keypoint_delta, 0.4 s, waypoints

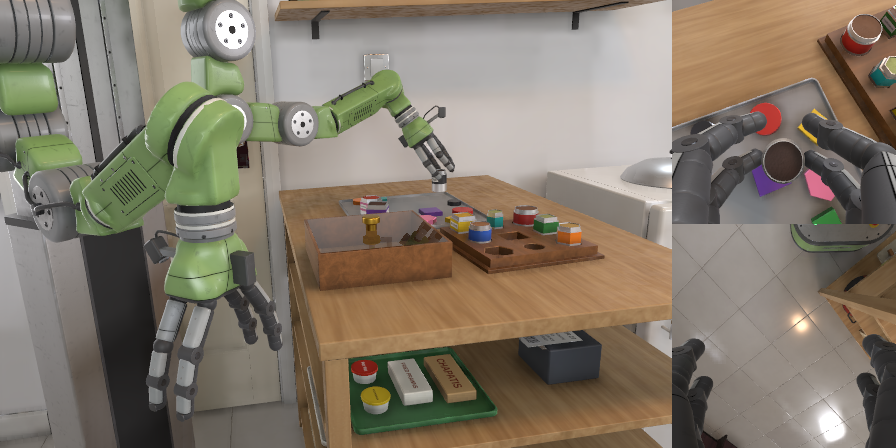R -138 299 520, 0 100 0, 49 1 87, 126, tips 18 -74 147, 18 74 147, -18 74 147, -18 -74 147. L 267 247 1366, 56 82 -13, -24 0 -97, 29, tips 18 22 147, 18 -22 147, -18 -26 148, -18 25 147. Base. Camera 1226, -1 27 96, 100 4 0

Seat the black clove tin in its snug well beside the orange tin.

R500500500500500500500500500 L537499401498499494501499503t500500500i500500500m500511497r500491497 B500500500
